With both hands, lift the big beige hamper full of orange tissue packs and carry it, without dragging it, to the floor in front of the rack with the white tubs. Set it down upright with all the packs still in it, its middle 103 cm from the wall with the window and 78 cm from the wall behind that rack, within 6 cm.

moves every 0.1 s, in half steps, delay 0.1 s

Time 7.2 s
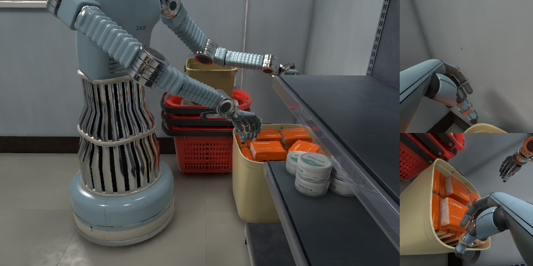C525 R549629523526595480552504585042t516560627i525618627m506618627r489619622l472622606e464548466 L624608609542587475443504418042t516440627i525382627m506382627r489381622l472378606e508562604

R556434504493482475500 L525510554492466496500
R551436504493486475500 L521510550493468498500
R544444501493488478500e513484507 L518508542494474499500
R532460498495492484500e512482506 L512506531496482498500
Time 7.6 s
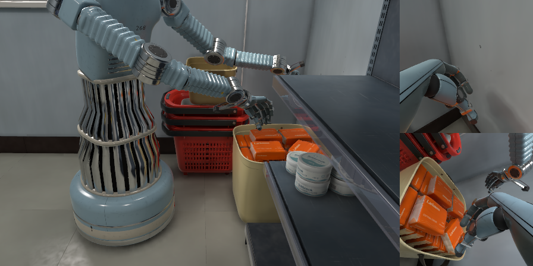C525 R563613524547586480539500592042t516560627i525618627m506618627r489619622l472622606e467545469 L630610622550584480467497405042t516440627i525382627m506382627r489381622l472378606e521557593

R518476501497496490500e508488504 L508504519497488500500
R508488501498498494500e502496503 L502500509500494500500
R502496499
hold
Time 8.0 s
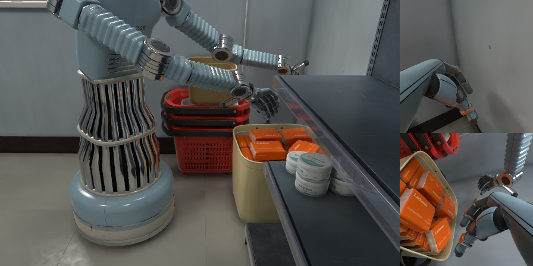C525 R567608524553582479536500593042t516560627i525618627m506618627r489619622l472622606e468543470 L632611625552584482474495403042t516440627i525382627m506382627r489381622l472378606e525555590

hold
L500498500
hold
R498504501 L500500500
R498514501e494530502 L498512501e500516500
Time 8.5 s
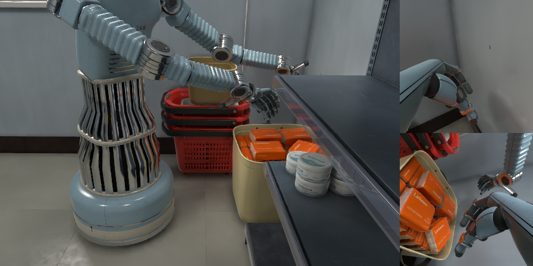C525 R567608524554582479536500593042t516560627i525618627m506618627r489619622l472622606e468544470 L632611626552584483475496403042t516440627i525382627m506382627r489381622l472378606e525555590

R498526501501500502500e492556496 L498526501e497536500
R499540498e494568492 L497540500501500502500e496552498
R502548499e496570495 L499546498e499554493
R500552500e498570497 L500552500e503552490
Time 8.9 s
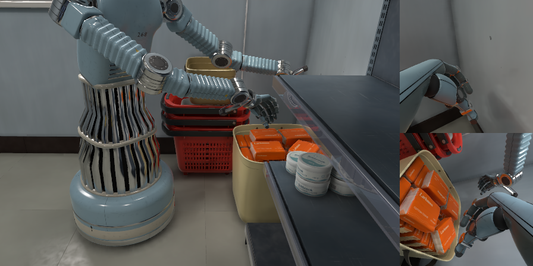C525 R567617524553583480536500593042t516560627i525618627m506618627r489619622l472622606e467558469 L631620626551584483474496403042t516440627i525382627m506382627r489381622l472378606e525564589

R498546501e500562490 L500544500e501552494
R499540498e502556486 L498538501e499552498
R500538500e503554488 L498538501e499550498
R500540500e503554488 L500540500e499550498
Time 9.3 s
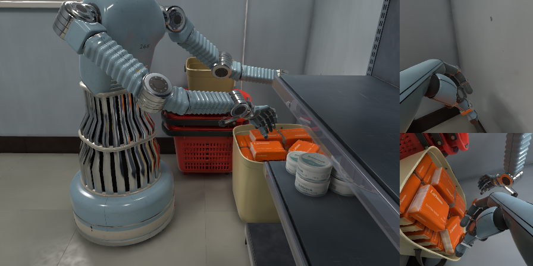C525 R567628525553582480536500593042t516560627i525618627m506618627r489619622l472622606e467571467 L632630626551584483474496403042t516440627i525382627m506382627r489381622l472378606e524576588

R500536500e503554485 L500536500e497550500
R500536500503500500500e503554485 L500534500e499550498
R500540500e503556488 L499538498e499552496
R500538500500500500500e503556488 L499540498e498552494
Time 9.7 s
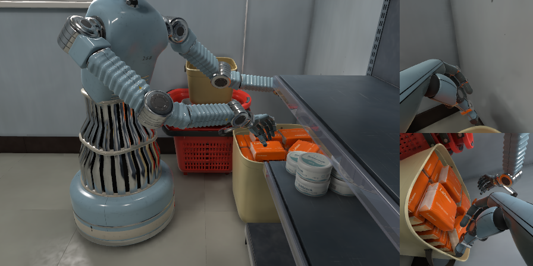C525 R567635525553583481536499593042t516560627i525618627m506618627r489619622l472622606e467580465 L632638626551584483474496403042t516440627i525382627m506382627r489381622l472378606e524584588

R499536498e503554488 L500538500e498552494
R500536500e503554488 L500536500e499550493
R500538500499500498500e503556490 L500536500e499552493
R499532498e501556489 L499532498e498552491
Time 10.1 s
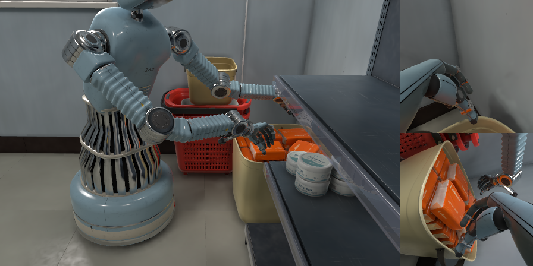C525 R567644525553583480536499593042t516560627i525618627m506618627r489619622l472622606e468592462 L632647626551584483474496403042t516440627i525382627m506382627r489381622l472378606e524595587

R500522497e505552486 L499524498e497550492
R502510499499500498500e504532492 L502512499499500498500e498536491
R500500500 L502502499e501516492
hold
